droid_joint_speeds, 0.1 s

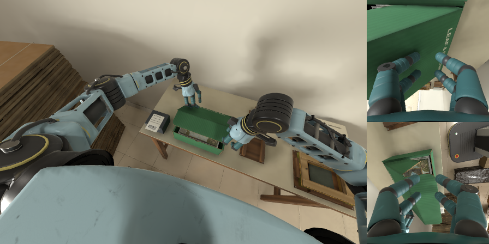R joints 56 43 -64 135 65 -102 -84, 354 -98 290, 16 9 -98, -96 25 -13, 25, tips 19 -21 131, 19 21 131, -19 21 131, -19 -21 131. L joints 63 29 -72 69 -91 74 29, 546 89 193, -6 -42 -91, 100 -8 -4, 25, tips 19 20 131, 19 -21 131, -19 -21 131, -19 21 131. Torso joints 865. Base. Camera 119 20 729, 47 16 -87, 31 -95 0

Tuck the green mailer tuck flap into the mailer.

[0.72, -0.89, -0.78, -0.64, 0.24, 0.15, 0.23, 0.77, 0.000, 0.000, 0.000, 0.000, 0.000, 0.000, 0.000, 0.000, 0.000, 0.000, 0.000, 0.000, 0.00, 0.01, 0.00, 0.01, 0.00, 0.00, 0.01, 0.70, 0.000, 0.000, 0.000, 0.000, 0.000, 0.000, 0.000, 0.000, 0.000, 0.000, 0.000, 0.000, -0.001, 0.000, 0.000, 0.00]
